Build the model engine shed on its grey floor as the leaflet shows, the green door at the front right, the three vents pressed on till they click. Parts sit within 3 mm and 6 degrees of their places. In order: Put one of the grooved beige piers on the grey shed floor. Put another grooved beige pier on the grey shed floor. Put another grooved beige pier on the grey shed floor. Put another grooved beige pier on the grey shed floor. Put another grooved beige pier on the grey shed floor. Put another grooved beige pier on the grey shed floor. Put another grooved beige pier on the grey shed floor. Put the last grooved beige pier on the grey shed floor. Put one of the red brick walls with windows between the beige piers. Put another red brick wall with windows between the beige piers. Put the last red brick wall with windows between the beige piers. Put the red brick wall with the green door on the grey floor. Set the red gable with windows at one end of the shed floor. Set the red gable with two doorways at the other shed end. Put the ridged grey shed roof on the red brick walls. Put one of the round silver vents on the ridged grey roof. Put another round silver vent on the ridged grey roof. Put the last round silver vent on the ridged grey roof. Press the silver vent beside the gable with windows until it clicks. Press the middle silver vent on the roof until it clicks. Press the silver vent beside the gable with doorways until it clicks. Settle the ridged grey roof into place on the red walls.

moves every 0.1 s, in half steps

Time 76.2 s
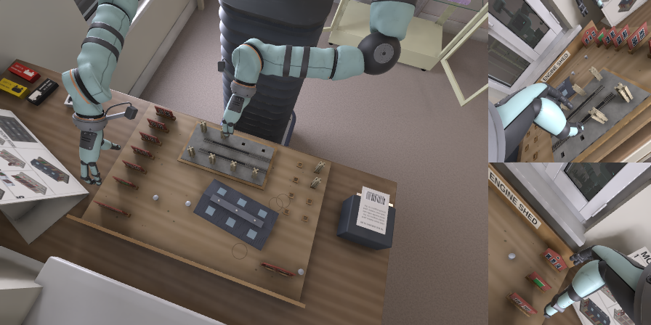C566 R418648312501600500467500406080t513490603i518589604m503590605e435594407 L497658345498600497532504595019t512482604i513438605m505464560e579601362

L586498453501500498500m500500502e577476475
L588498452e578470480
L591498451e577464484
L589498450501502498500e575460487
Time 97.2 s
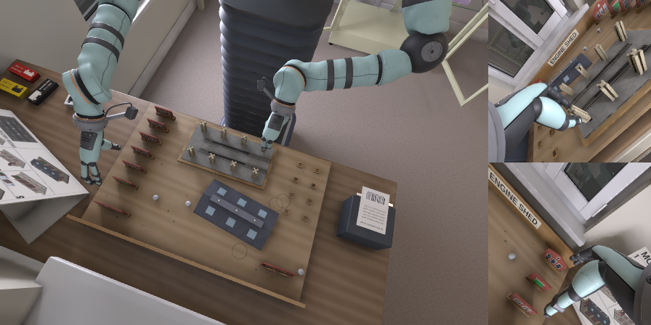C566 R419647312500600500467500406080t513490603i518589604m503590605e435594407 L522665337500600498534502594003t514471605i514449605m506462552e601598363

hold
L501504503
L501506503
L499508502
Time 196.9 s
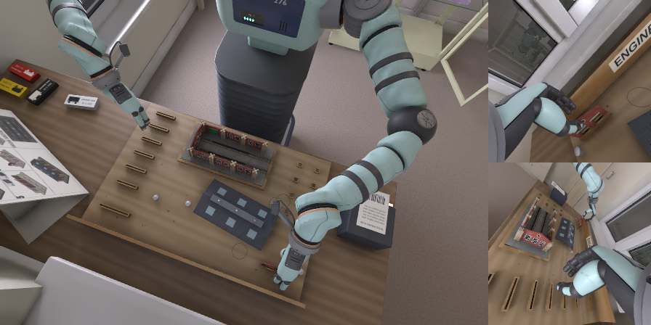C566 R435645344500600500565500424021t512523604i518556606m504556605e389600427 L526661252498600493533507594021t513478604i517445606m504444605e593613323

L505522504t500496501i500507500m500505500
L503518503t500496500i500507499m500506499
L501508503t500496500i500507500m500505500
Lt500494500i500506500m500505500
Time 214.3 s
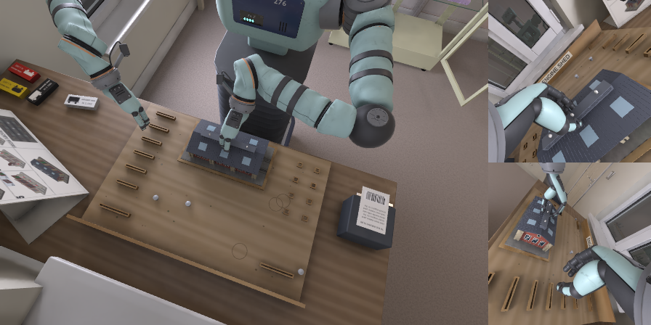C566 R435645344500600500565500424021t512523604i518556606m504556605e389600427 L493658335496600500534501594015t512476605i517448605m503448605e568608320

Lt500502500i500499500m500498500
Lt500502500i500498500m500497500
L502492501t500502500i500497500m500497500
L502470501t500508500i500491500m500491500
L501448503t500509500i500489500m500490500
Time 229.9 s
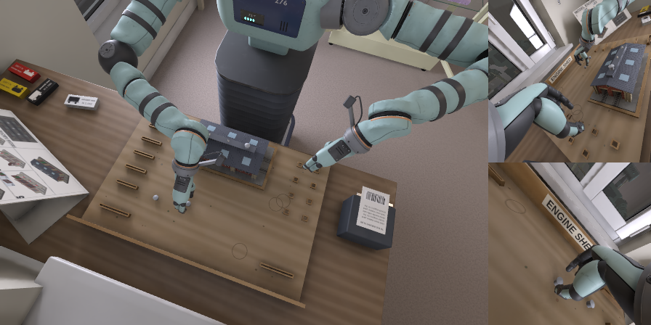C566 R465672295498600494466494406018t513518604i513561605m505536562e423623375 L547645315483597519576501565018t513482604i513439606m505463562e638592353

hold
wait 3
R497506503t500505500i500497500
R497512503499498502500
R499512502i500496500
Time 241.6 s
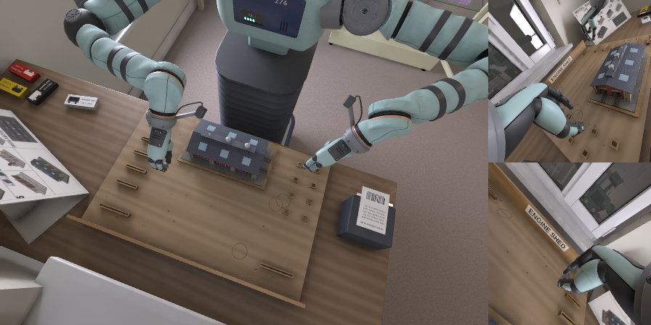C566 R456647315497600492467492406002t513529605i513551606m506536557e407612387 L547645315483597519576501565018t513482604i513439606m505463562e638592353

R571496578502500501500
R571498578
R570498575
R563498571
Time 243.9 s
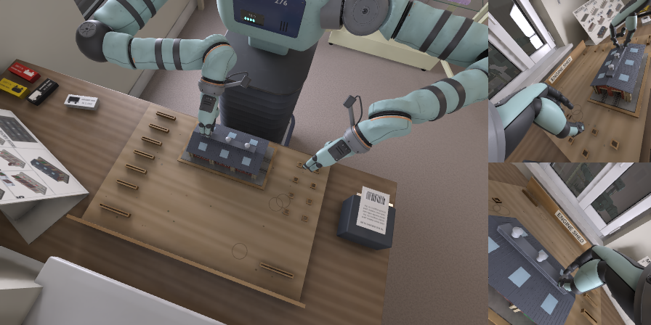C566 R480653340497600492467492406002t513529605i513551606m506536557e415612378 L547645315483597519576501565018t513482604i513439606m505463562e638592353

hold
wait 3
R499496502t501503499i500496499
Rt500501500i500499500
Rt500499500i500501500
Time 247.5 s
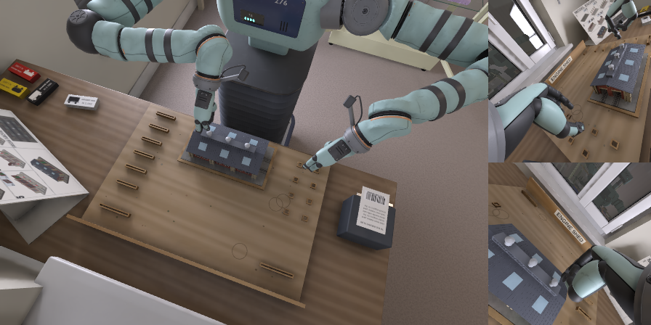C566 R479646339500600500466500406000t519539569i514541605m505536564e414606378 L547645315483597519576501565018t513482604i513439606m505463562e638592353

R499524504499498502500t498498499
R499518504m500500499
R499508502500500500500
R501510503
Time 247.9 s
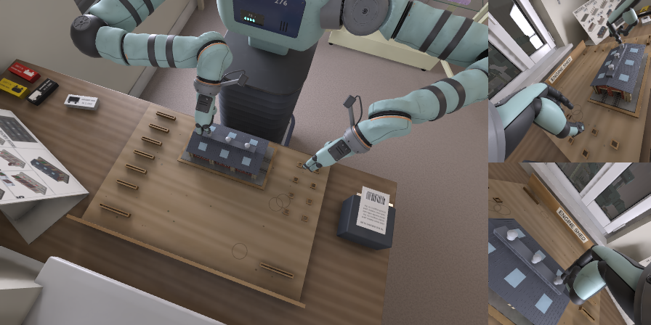C566 R479651339500600500467500406000t518537568i515541605m505536562e414609378 L547645315483597519576501565018t513482604i513439606m505463562e638592353

R500514504
R499514504
R499516504
R498516506
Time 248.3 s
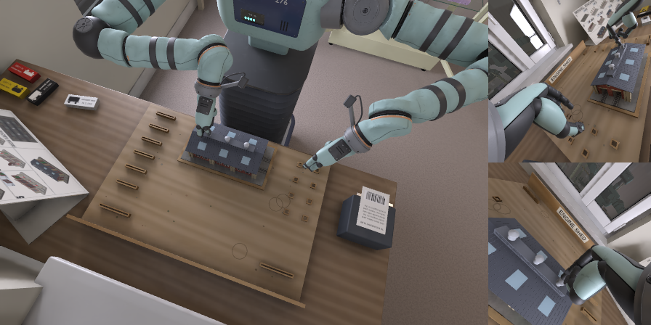C566 R479652339500600499467499406000t518537568i514540605m505536562e414611379 L547645315482597519576501565018t513482604i513439606m505463562e638592353

R500514506
R500508506
R500500506
R498494506
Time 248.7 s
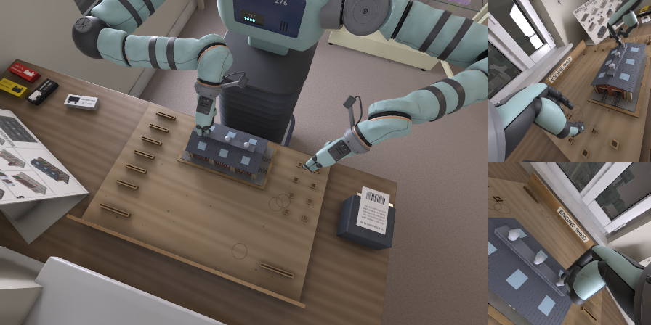C566 R479652339500600500467500406000t518537568i514541605m505536562e414610378 L547645315483597519576501565018t513482604i513439606m505463562e638593353

R499490504i500499500
R500486504
R503484503
R518484496
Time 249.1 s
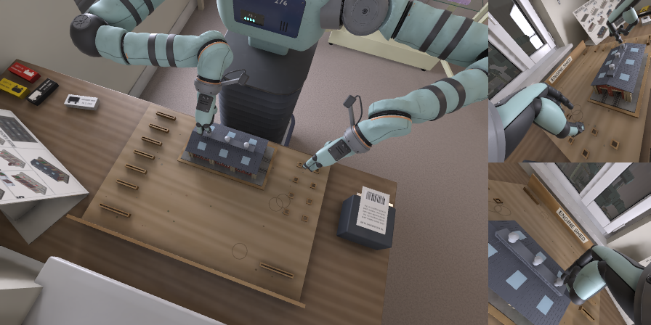C566 R480649339500600500467500406000t518537568i515540604m505536562e414608378 L547645315483597519576501565018t513482604i513439606m505463562e638592353

R534488489e532498471
R548492486e545502465
R553496483
R541500487
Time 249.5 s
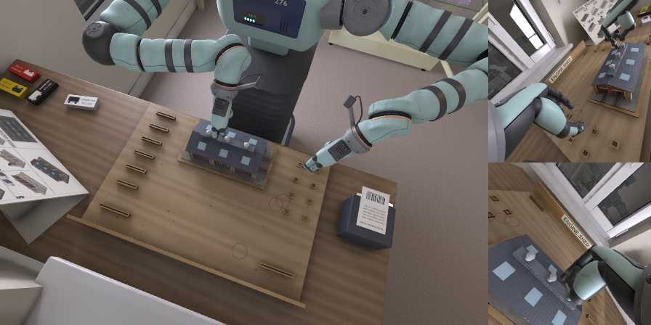C566 R490649335499600500467500406000t518537568i515540604m505536562e423607371 L547645315483597519576501565018t513482604i513439606m505463562e638592353

R523506496
R508506501
R501506503
R499510502
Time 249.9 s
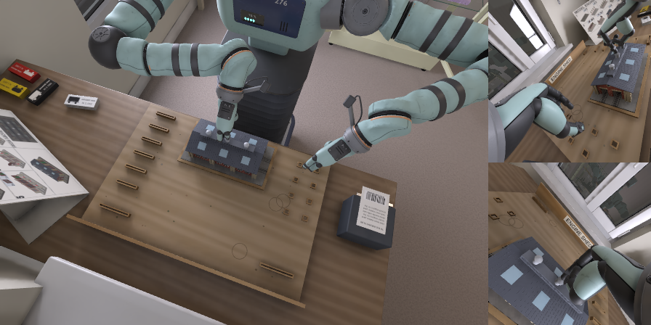C566 R492651335500600500467500406000t518537568i515540604m505536562e426608369 L547645315483597519576501565018t513482604i513439606m505463562e638592353

R499514502
R499514504i500501500
R498518506
R498516506i500499500
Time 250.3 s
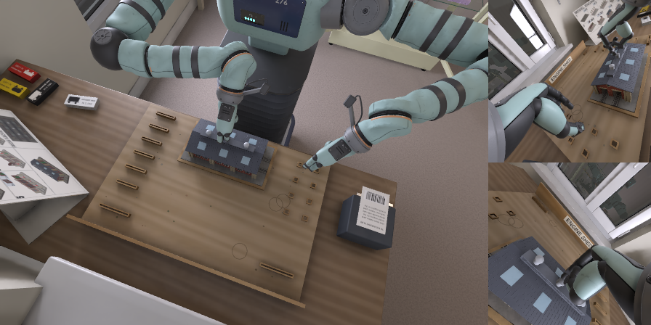C566 R492652334500600499467499406000t518537568i514541605m505536562e426610369 L547645315482597519576501565018t513482604i513439606m505463562e638592353

hold
R500508506i500501501
R500500506i500499500
R498494506
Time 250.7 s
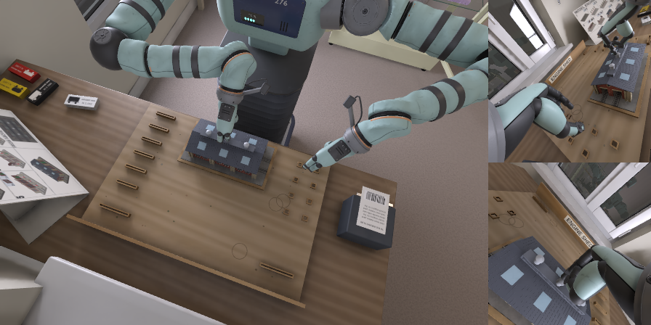C566 R492652335500600500467500406000t518537568i514541605m505536562e426609369 L547645315483597519576501565018t513482604i513439606m505463562e638593353

R498490506
R499486504
R503484503
R518486496
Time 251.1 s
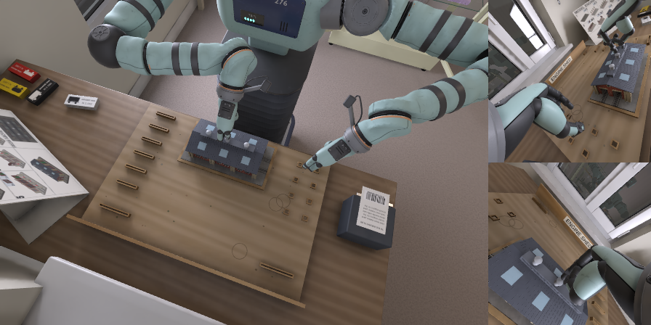C566 R493649335500600500467500406000t518537568i515540604m505536562e427607369 L547645315483597519576501565018t513482604i513439606m505463562e638592353

R534488489i500501500e535500481
R546492485e547502477
R552496485e551502478
R540500489i500499500e540508485
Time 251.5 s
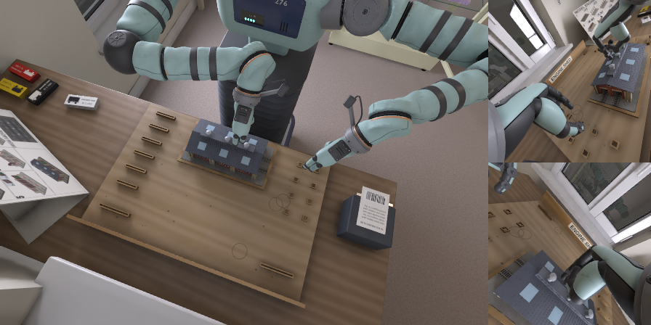C566 R504648331499600500467500406000t518537568i515540604m505536562e436606364 L547645315483597519576501565018t513482604i513439606m505463562e638592353

R524506494
R509506499i500499500
R501504503i500501500
R499510504i500501500
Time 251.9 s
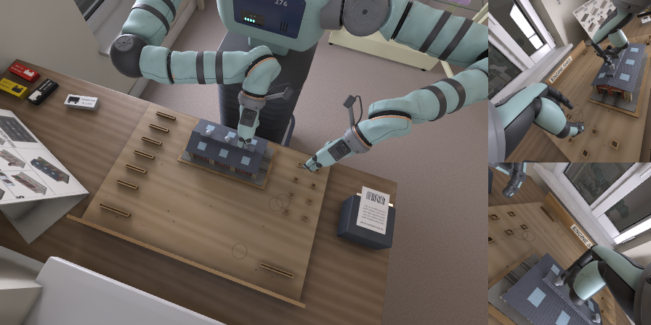C566 R506651330500600500467500406000t518537568i515539604m505536562e439608363 L547645315483597519576501565018t513482604i513439606m505463562e638592353

R499514502
R499514502
R499516504i500502501
R500516506
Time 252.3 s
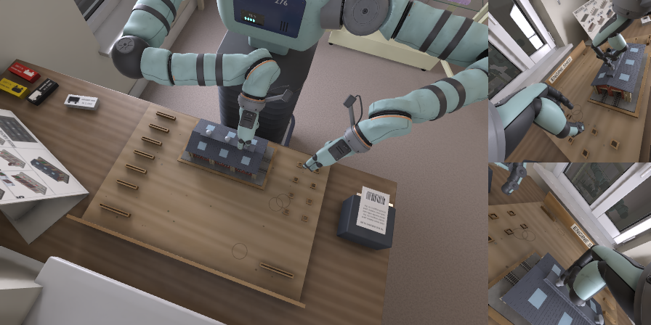C566 R506652330500600499467499406000t518537568i515538604m505536562e439610363 L547645315482597519576501565018t513482604i513439606m505463562e638592353

R500514506
R500508506i499502501
R498502506i499503501
R499496504
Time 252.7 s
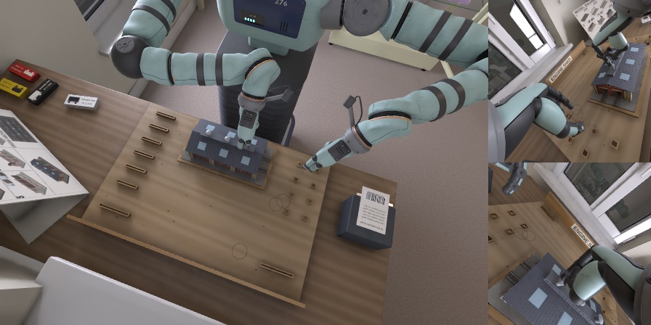C566 R506652330500600500467500406000t518537568i515539604m505536562e439609363 L547645315483597519576501565018t513482604i513439606m505463562e638593353

R499490504
R499486504i499503501
R498482506i500501500
R493478508i500499500
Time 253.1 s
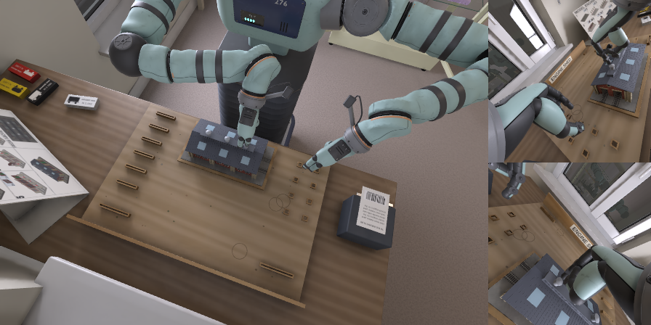C566 R505649330500600500467500406000t518537568i514541605m505536562e439607363 L547645315482597519576501565018t513482604i513439606m505463562e638592353

R487474512
R479474516
R476480519
R482488513
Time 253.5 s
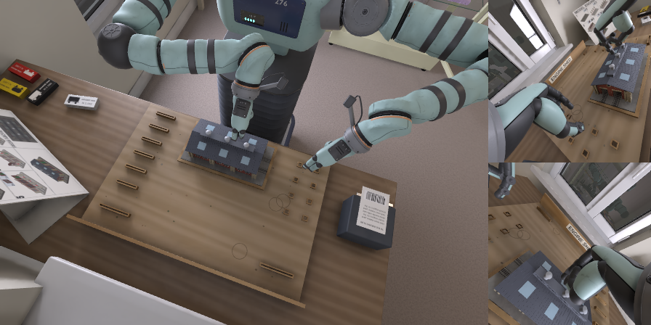C566 R501645333500600500467500406000t518537568i514541605m505536562e435602364 L547645315482597519576501565018t513482604i513439606m505463562e638592353

hold
hold
hold
R499498504
hold
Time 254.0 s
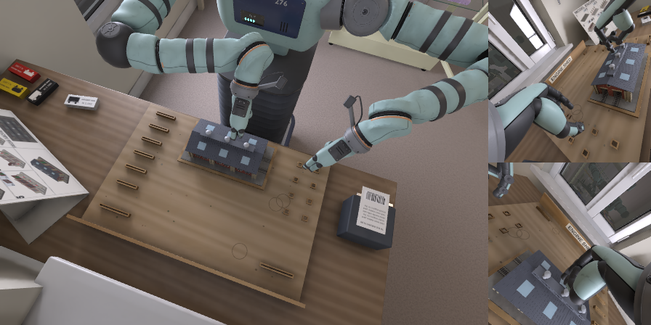C566 R501645333500600500467500406000t518537568i514541605m505536562e434602364 L547645315482597519576501565018t513482604i513439606m505463562e638592353

hold
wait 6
Rt500500502i500502501m500500501
Rt499499515i499514503m499501510
Rt497484532i500531503m499508527
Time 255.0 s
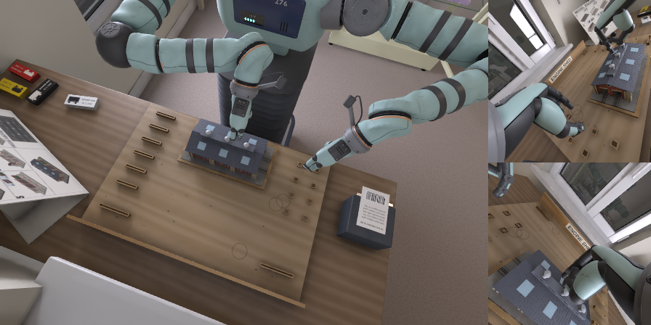C566 R501645333500600500467500406000t517537576i514547607m505536568e434602364 L547645315483597519576501565018t513482604i513439606m505463562e638592353

Rt496464534i501541500m498532539
Rt496456521i502532498m499551532
Ri502523496m499545516
Rt499483499i502511497m500523504
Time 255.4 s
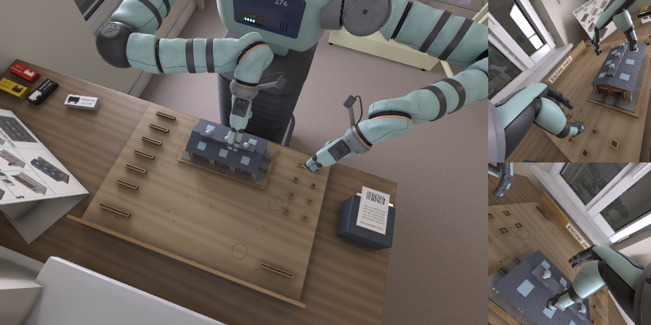C566 R501645333500600500467500406077t513495604i516585605m503584606e434602364 L547645315483597519576501565018t513482604i513439606m505463562e638592353

Rt500492498i502506498m500510499
Rt500496499
hold
R494494504t500509501i501492501m500495500e494510504
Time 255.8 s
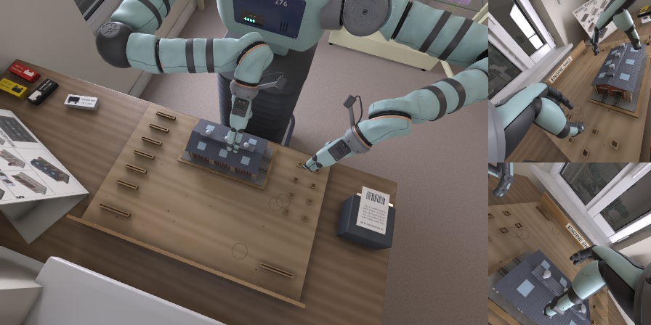C566 R501645333500600500467500406080t513490603i517589604m503589605e434602364 L547645315482597519576501565018t513482604i513439606m505463562e638592353

R480490508t500516501i500486501m500489500
R467492509t500516501i500485501m500488500
R460504511t500513500i500487500m500488500
R464516510t500506500i500489500m500488500
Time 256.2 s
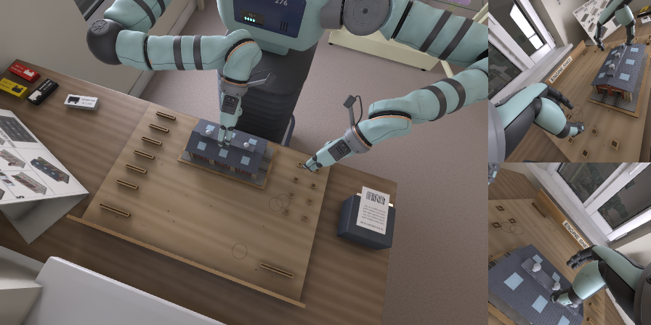C566 R494645335500600500467500406053t513508604i518571605m504575605e428603367 L547645315482597519576501565018t513482604i513439606m505463562e638592353

R480530508t500507500i500495500m500489500
R496530505i500496500m500495500
R501514503t500501500i500499500m500500499
Rt500504500i500496500m500499500
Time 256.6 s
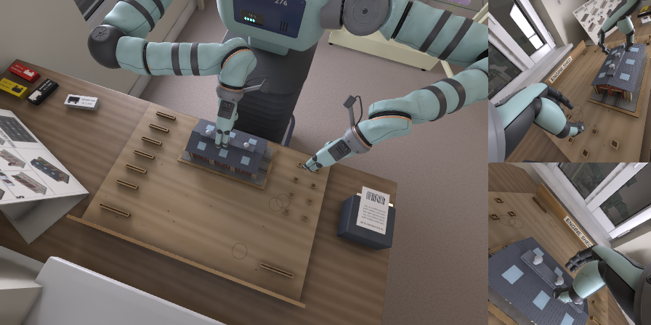C566 R492650335500600500467500406043t513512604i517566605m504568605e426608369 L547645315482597519576501565018t513482604i513439606m505463562e638592353

Rt500501500i500499500m500498500
Rt500502500i500498500m500499500
Ri500501500m500498500
hold
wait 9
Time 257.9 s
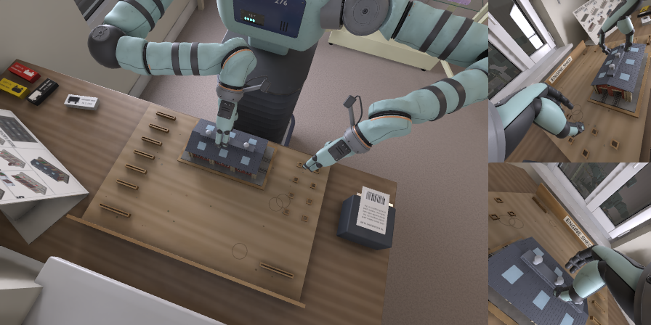C566 R492650335500600500467500406039t513514604i517565605m504565605e426608369 L547645315483597519576501565018t513482604i513439606m505463562e638592353

R499514502t500505500i500495500m500495500e500528504
R499532504
R497534503i500495500m500495500
R499526502t500504500i500495500m500495500
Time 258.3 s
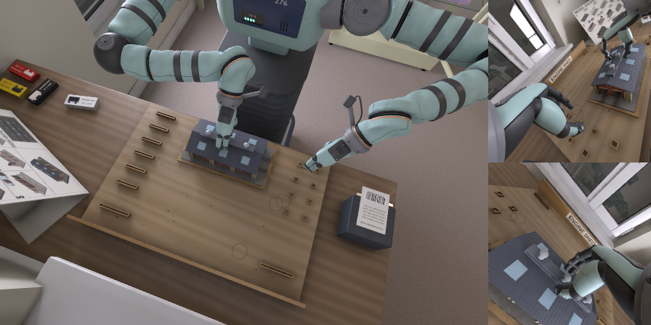C566 R492656335500600500467500406029t513518604i517560605m504560605e426614370 L547645315483597519576501565018t513482604i513439606m505463562e638592353

R499512502t500504500i500495500m500495500
R499502504t500504500i500495500m500495500
Rt500504500i500495500m500495500
Rt500504500i500495500m500495500
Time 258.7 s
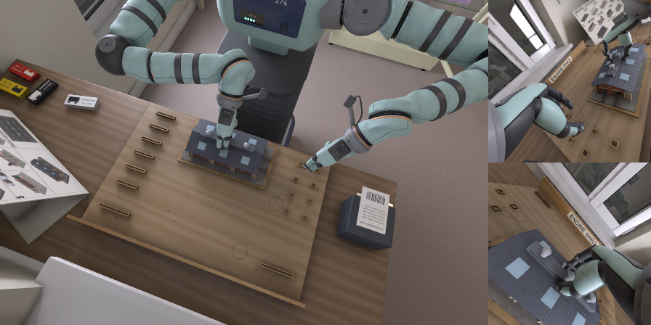C566 R492658335500600500467500406019t513523605i517554605m504554605e426615371 L547645315483597519576501565018t513482604i513439606m505463562e638592353

Rt500504500i500495500m500495500
R499496502t500504500i500495500m500495500
R501494503t499500500i500499500m500494500
R500490504t500502499i500498499m500499499
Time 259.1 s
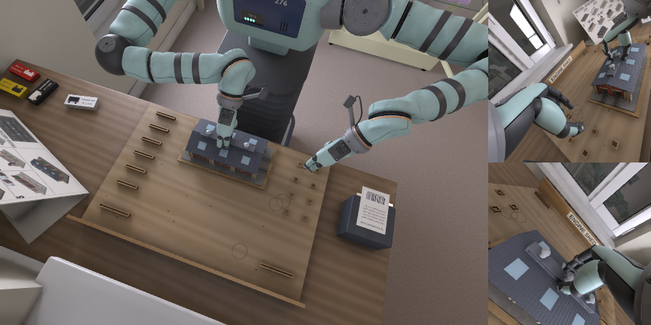C566 R492657335500600500467500406016t513523605i517551606m504551606e426615370 L547645315483597519576501565018t513482604i513439606m505463562e638592353

R499484504t500509497i500495498m500498498
R499480502t501516495i500491497m500497498
R499486502t502519494i500489496m500495497
R499492504t502517495m500494498
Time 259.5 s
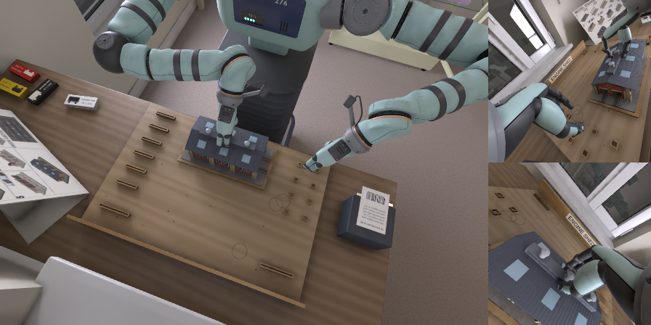C566 R492655335500600500467500406013t513525604i518551605m503551605e426613370 L547645315483597519576501565018t513482604i513439606m505463562e638592353

Ri499489496
hold
hold
R502488501494502498500
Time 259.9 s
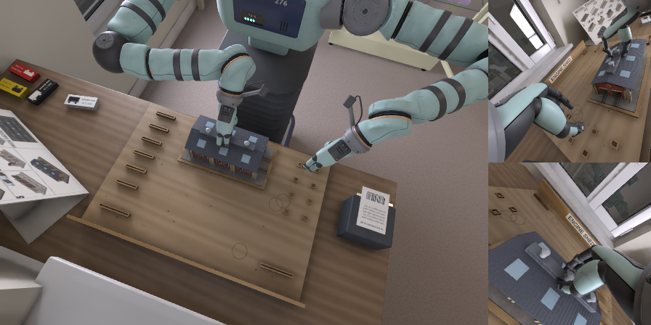C566 R492654335500600499467500406013t513525604i518551605m503551605e426613370 L547645315483597519576501565018t513482604i513439606m505463562e638592353

R502480501489504496500
hold
R499498502497502501500
R499508502
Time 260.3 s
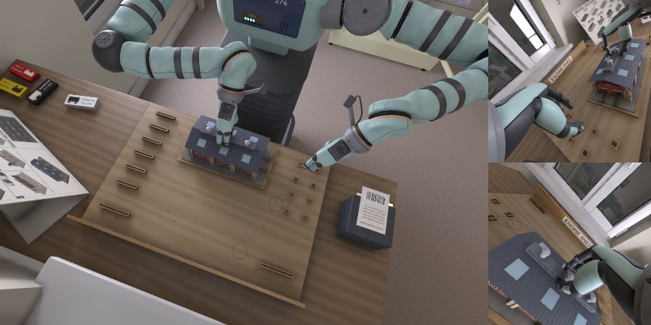C566 R493653335501600495465495407013t513525604i518551605m503551605e426612370 L547645315483597519576501565018t513482604i513439606m505463562e638592353

R499514502
R499514504
R500512504
R500508504
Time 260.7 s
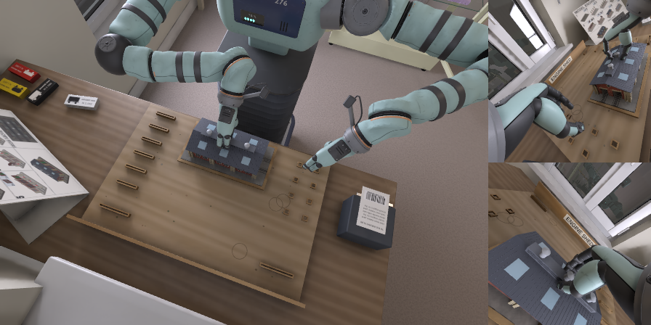C566 R493657335501600495465495407013t513525604i518551605m503551605e427614370 L547645315483597519576501565018t513482604i513439606m505463562e638592353

R499506502
hold
R499498504
hold
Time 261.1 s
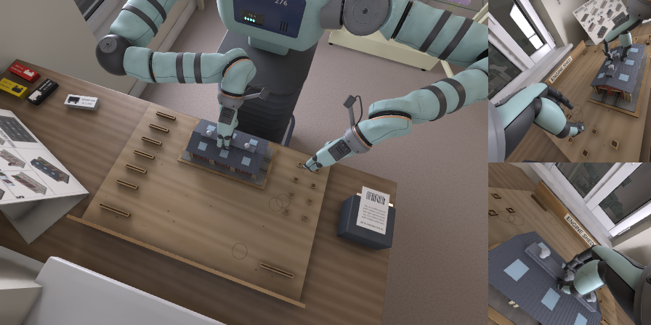C566 R493658335501600495465495407013t513525604i518550605m503551605e427615370 L547645315483597519576501565018t513482604i513439606m505463562e638592353

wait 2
Rt501508498i500494499m500497499
R499496502t500499500i500499500m500499500
Ri500501500m500501500
Rt500499500i500502500m500502500
Rt500499500i500503500m500503500
R499492504t500498500i500503500m500503500
R499472504t500492500i500509500m500509500
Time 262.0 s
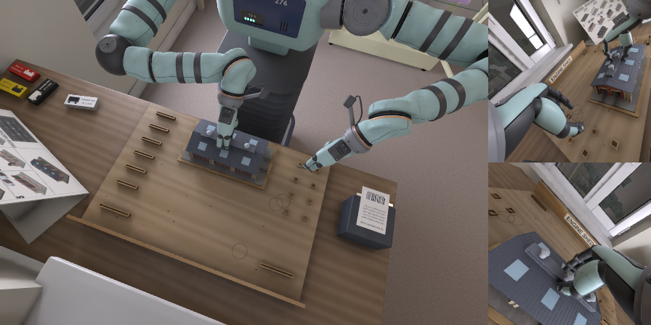C566 R493657335501600495465495407019t513522605i518554606m503554606e427615370 L547645315483597519576501565018t513482604i513439606m505463562e638592353

R499448502t500490500i500511500m500511500
R499434504t500493500
R492432505503500499500e490454498
R471452515504498500500e471474515
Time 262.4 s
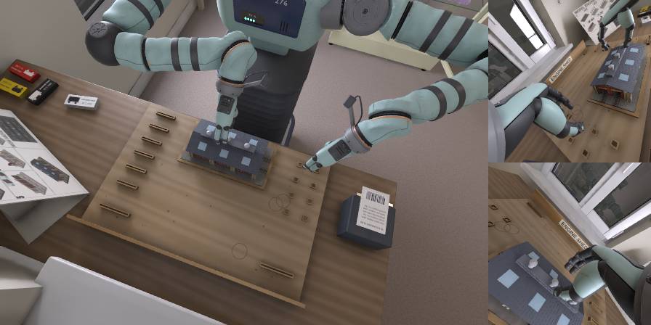C566 R492645335501600496465496406038t512514605i518564606m503565606e426604369 L547645315482597519576501565018t513482604i513439606m505463562e638592353

R448474525e452490531
R431490532504500501500e438500545
R428498533506500502500e438508552
R446508525i500501500e454518545
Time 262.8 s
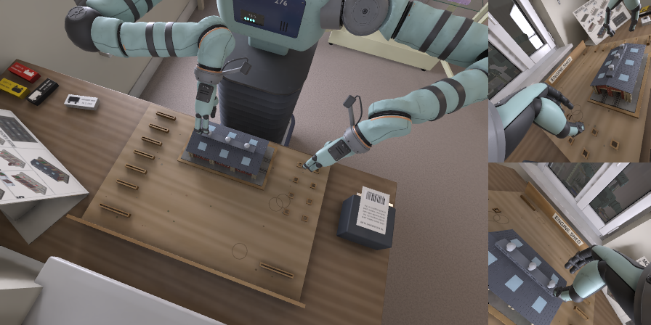C566 R479642341501600498466499406038t512514605i518565606m503565606e413603378 L547645315482597519576501565018t513482604i513439606m505463562e638592353

R469518514502500501500e474524529
R487512506
R497502503502500501500
hold
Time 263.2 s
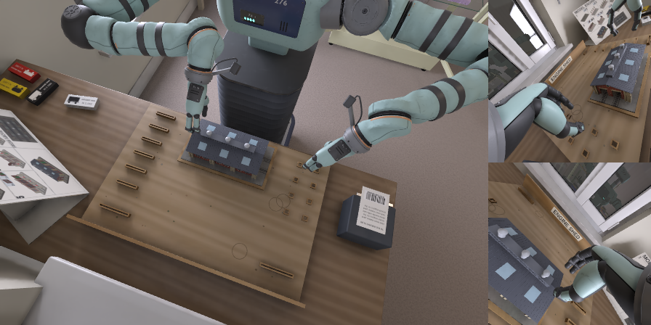C566 R474645343500600500466500406039t512514605i518565606m503565606e409606382 L547645315483597519576501565018t513482604i513439606m505463562e638592353

hold
hold
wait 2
R476486506
R451472512
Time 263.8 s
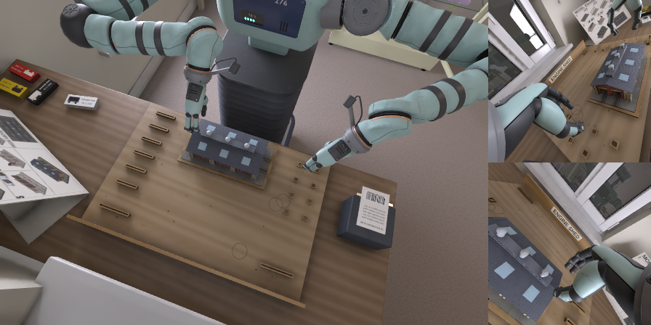C566 R472643343500600500466500406039t512514605i518565606m503565606e408606384 L547645315482597519576501565018t513482604i513439606m505463562e638592353

R435464514500498500500
R429460514
R436464512
R449472511e470494553
